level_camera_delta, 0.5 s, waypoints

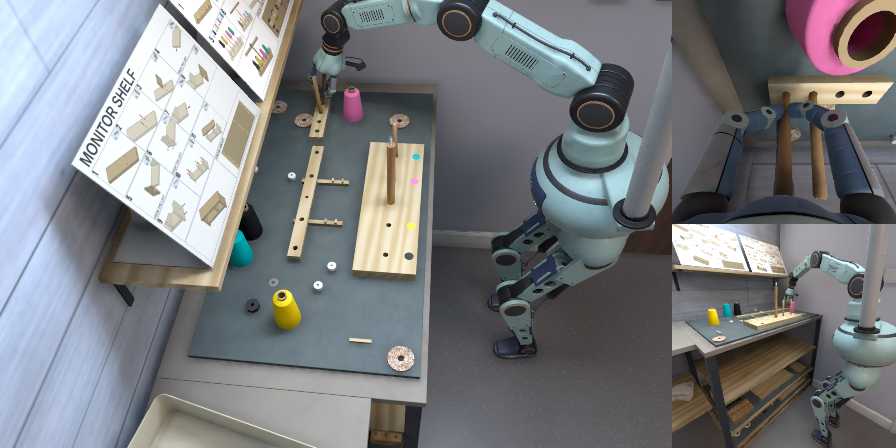R -120 1111 1366, -24 97 4, -61 -12 -79, 6, tips 0 -9 146, 11 6 145, -10 5 146. Base. Camera 2053, -6 79 61, 100 8 0

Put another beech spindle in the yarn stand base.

R520429477500502500494t500509495i488494493m512494493
